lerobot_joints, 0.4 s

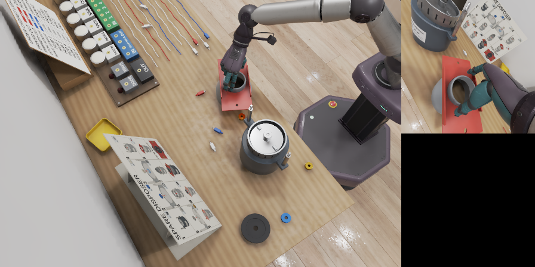R joints 32 43 -16 70 52 66 -94, 571 -305 127, 0 0 -100, 87 49 0, 96, tips 15 -12 123, 23 102 126, 6 107 125, -10 41 62, -22 40 56. Torso joints 595. Base. Camera 1023 260 1207, -18 -37 -91, -85 53 -5
{"j1.pos": 32.5, "j2.pos": 43.4, "j3.pos": -16.0, "j4.pos": 69.8, "j5.pos": 52.0, "j6.pos": 65.8, "j7.pos": -94.2, "grip.pos": 100, "thumb_x.pos": 15.4, "thumb_y.pos": -12.3, "thumb_z.pos": 122.9, "index_x.pos": 23.5, "index_y.pos": 101.5, "index_z.pos": 125.6, "middle_x.pos": 5.9, "middle_y.pos": 106.7, "middle_z.pos": 124.9, "ring_x.pos": -10.2, "ring_y.pos": 41.0, "ring_z.pos": 62.0, "little_x.pos": -22.1, "little_y.pos": 40.0, "little_z.pos": 56.2, "t1.pos": 594.7, "forward.pos": 0.0, "left.pos": 0.0, "turn_left.pos": 0.0}

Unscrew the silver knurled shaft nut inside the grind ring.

{"j1.pos": 32.4, "j2.pos": 43.1, "j3.pos": -16.1, "j4.pos": 69.3, "j5.pos": 51.8, "j6.pos": 66.4, "j7.pos": -93.5, "grip.pos": 100, "thumb_x.pos": 15.3, "thumb_y.pos": -12.9, "thumb_z.pos": 122.7, "index_x.pos": 23.7, "index_y.pos": 105.1, "index_z.pos": 123.8, "middle_x.pos": 5.8, "middle_y.pos": 107.3, "middle_z.pos": 125.7, "ring_x.pos": -10.2, "ring_y.pos": 40.8, "ring_z.pos": 65.6, "little_x.pos": -21.5, "little_y.pos": 39.0, "little_z.pos": 59.1, "t1.pos": 594.6, "forward.pos": 0.0, "left.pos": 0.1, "turn_left.pos": 0.0}
